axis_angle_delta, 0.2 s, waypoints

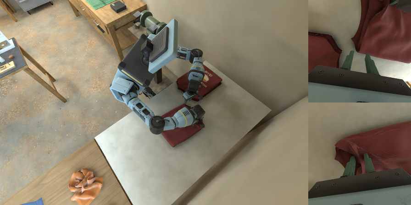R 595 -155 36, 5 -3 -100, -50 -87 0, 26. L 477 -23 105, -6 -10 -99, -50 -86 11, 34. Base. Camera 578 -654 1215, -27 40 -88, 89 45 -7

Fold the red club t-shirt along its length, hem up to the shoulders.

right gripper: 1.6
base: 0.0 0.0 0.0
